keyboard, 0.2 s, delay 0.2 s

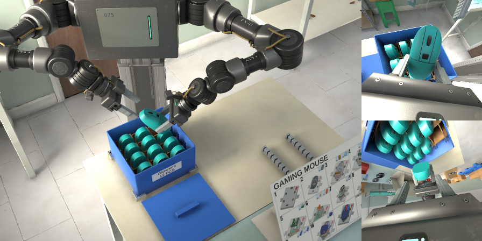R -175 970 965, 70 71 0, 0 0 100, 68. L -96 1047 966, -71 70 0, 0 0 100, 60. Base. Camera 2078, -2 73 68, 100 2 0

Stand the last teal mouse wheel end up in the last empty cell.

R> d13 f14 L> x10
